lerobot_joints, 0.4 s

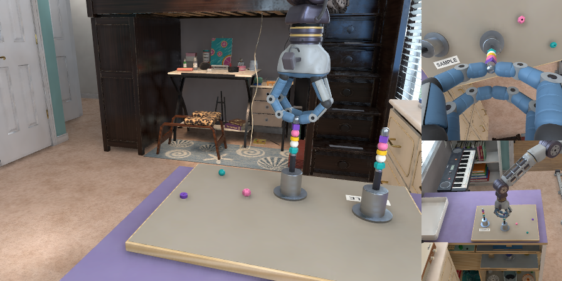R joints -2 69 50 0 61 -133, 950 21 168, 0 0 -100, -70 71 0, 7, tips 18 -12 131, 18 11 130, -18 6 131, -18 -5 131. Torso joints 551. Base. Camera 631 -570 334, 22 93 -30, 97 -23 0
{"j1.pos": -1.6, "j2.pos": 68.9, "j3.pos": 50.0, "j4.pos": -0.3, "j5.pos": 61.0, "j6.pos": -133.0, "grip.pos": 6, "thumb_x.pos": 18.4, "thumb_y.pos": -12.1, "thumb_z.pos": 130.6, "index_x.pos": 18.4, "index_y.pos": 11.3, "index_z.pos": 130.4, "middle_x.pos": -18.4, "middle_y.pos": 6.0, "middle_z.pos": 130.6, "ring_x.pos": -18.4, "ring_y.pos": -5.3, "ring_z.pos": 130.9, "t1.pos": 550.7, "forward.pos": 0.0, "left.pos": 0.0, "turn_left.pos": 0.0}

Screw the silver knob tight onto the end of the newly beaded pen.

{"j1.pos": -0.6, "j2.pos": 70.0, "j3.pos": 47.8, "j4.pos": -0.6, "j5.pos": 62.2, "j6.pos": -79.9, "grip.pos": 0, "thumb_x.pos": 18.4, "thumb_y.pos": -6.4, "thumb_z.pos": 127.5, "index_x.pos": 18.4, "index_y.pos": 3.2, "index_z.pos": 126.5, "middle_x.pos": -18.4, "middle_y.pos": -2.6, "middle_z.pos": 125.6, "ring_x.pos": -18.4, "ring_y.pos": 4.3, "ring_z.pos": 125.6, "t1.pos": 550.8, "forward.pos": 0.0, "left.pos": -0.1, "turn_left.pos": 0.0}
